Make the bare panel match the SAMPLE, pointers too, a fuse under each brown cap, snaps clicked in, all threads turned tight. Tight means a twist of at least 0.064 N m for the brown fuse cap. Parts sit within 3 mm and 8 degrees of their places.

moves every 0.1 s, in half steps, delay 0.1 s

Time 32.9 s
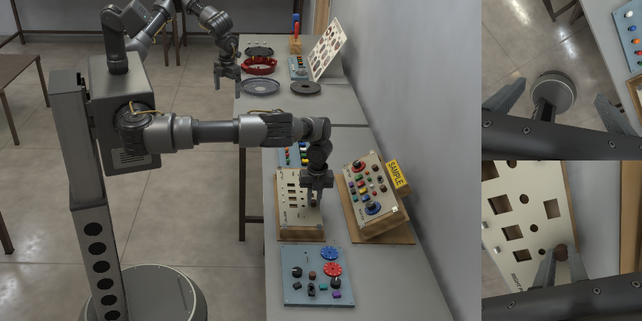C533 R566755568499600500599501487020e526660529 L488705689500600500571500430110e439614720

R503502501501632497500e499516492
R503502501502632499500e500508496
R503502501502632499500e499500496
R503502501500634500500
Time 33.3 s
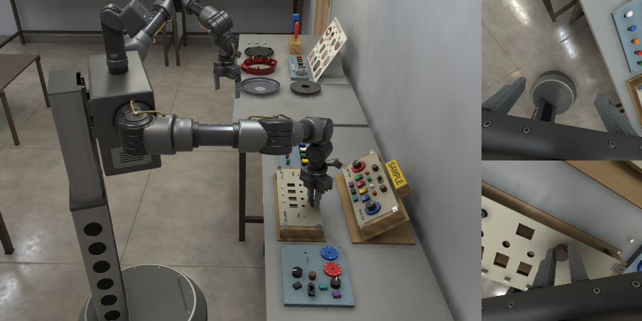C533 R566755568500600500553500415020e526664528 L488705689500600500571500430110e439614720

R503502501500634500500e503504501
R502502499500634500500e500498500
R502502499499632498500e503496501
R502502499500632500500e500498500
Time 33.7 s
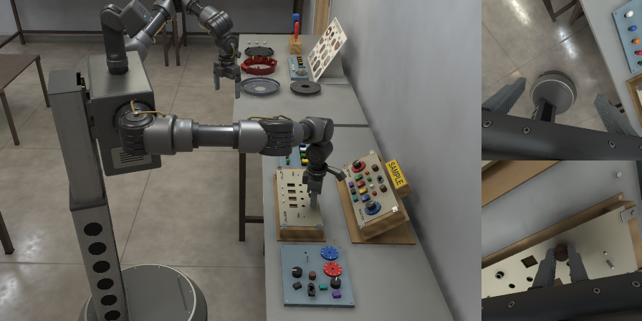C533 R566755568500600500466500406020e526664528 L488706689500600500571500430110e439614720

R502500499500632500500e500502500
R502500499500632500500e498500501
R502500499500632500500e501500502
R502500499500632500500e501502502
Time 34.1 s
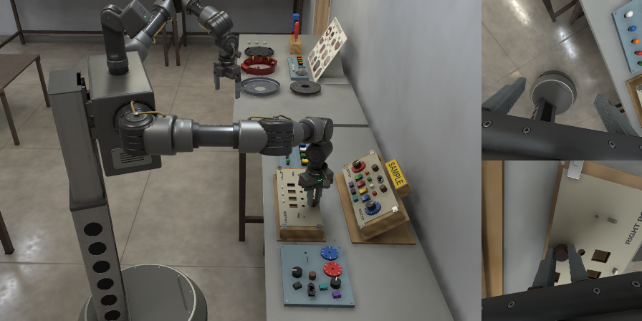C533 R566755568500600500405500468020e526664528 L488705689500600500571500430110e439614720

R502500499500632500500e498500501
R502500499502632499500e499498498 Le500498500
R502500499502632499500e500500496
R500500500502628499500e499496496
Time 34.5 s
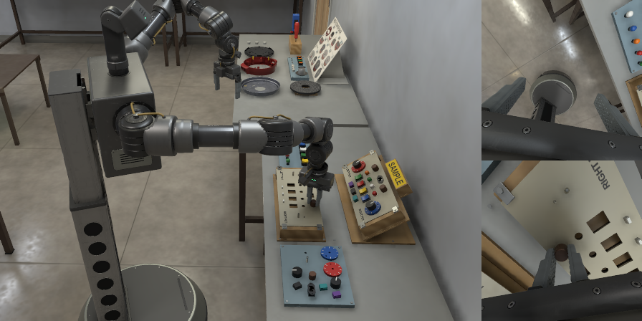C533 R566756568500600500416500554020e526664528 L488706689500600500571500430110e439615720

R500500500500614500500
R500500500500592500500
R500500500502558499500
hold
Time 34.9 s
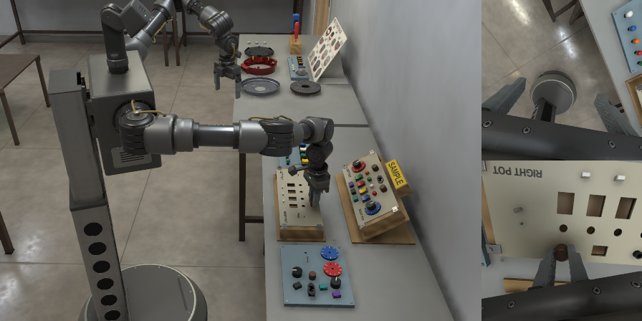C533 R566756568500600499479501598020e526665528 L489706689500600500571500430110e439614720

hold
hold
R500500500500500500510
R500500500500500500508
hold
